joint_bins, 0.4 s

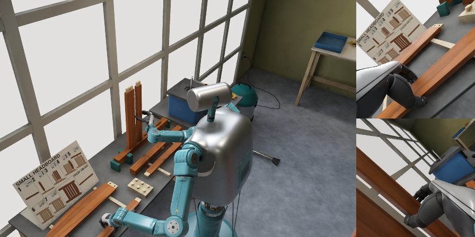R joints 45 -1 -51 84 -64 -91 165, 634 -102 306, 100 -1 1, -1 -100 -1, 47, tips 15 16 124, 21 77 126, 4 79 125. L joints -23 44 23 101 57 -44 -13, 359 505 32, 0 0 -100, -100 1 0, 43, tips 15 -17 125, 21 -75 126, 4 -75 126. Torso joints 242. Base. Camera -385 1175 1474, 40 -70 -59, -84 -53 6

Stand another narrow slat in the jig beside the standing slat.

128 128 128 129 128 128 127 142 128 127 128 128 129 128 128 128 128 128 128 129 129 128 128 128 65 131 99 118 127 146 123 128 138 125 128 128 128 128
